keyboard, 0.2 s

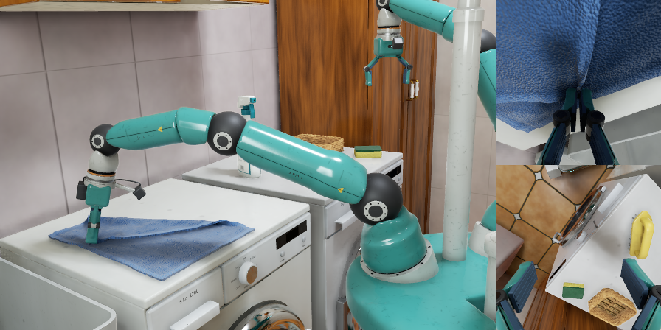R 395 170 1439, 0 100 0, -100 0 -4, 96. L -390 443 1074, -25 97 -6, 24 0 -97, 2. Camera 469, -1 26 97, 100 5 0

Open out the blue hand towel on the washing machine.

L> r4 w1 z2
